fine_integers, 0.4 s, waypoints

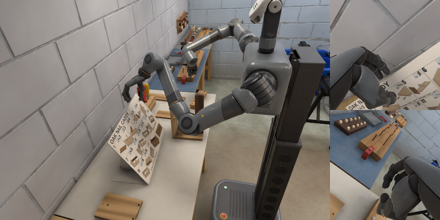R 457 -419 176, 1 -4 -100, 3 -100 4, 3, tips 18 31 106, 25 57 107, 6 44 74, -13 40 66. L 649 121 317, 2 18 -98, -98 -21 -6, 41, tips 17 -18 123, 26 -75 125, 6 -75 125, -15 -75 121. Base. Camera 189 993 892, 27 -78 -57, -96 -27 -8
45680,-41907,17561,31044,489,214,314,1799,3083,10645,2493,5731,10692,560,4363,7419,-1312,4023,6589,64899,12108,31699,-23271,18696,1488,4061,1717,-1791,12333,2610,-7518,12502,560,-7484,12462,-1511,-7523,12129,0,0,0

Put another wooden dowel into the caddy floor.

36071,-46853,6583,30641,-6879,-127,709,1728,2958,10788,2523,6263,10917,560,4375,7553,-1307,4033,6710,64886,12125,31732,-23268,18691,1487,4095,1719,-1737,12341,2597,-7525,12499,560,-7491,12458,-1496,-7499,12126,0,0,1
